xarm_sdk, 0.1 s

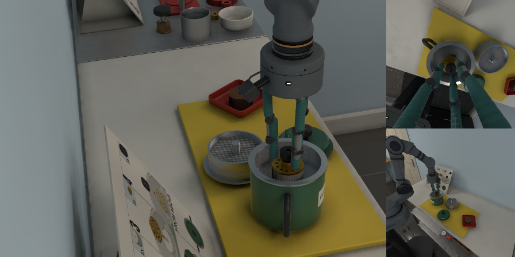R 438 24 143, 0 -1 -100, 98 -17 0, 37. Base. Camera 513 933 815, 8 -82 -56, -100 -6 -6
arm.set_servo_cartesian([438.4, 24.2, 143.3, 179.8, 0.4, 80.0])
arm.set_gripper_position(243)
base.move(0.0, 0.0, 0.0)

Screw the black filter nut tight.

arm.set_servo_cartesian([438.4, 24.2, 143.3, 179.8, 0.4, 105.5])
base.move(0.0, 0.2, 0.0)
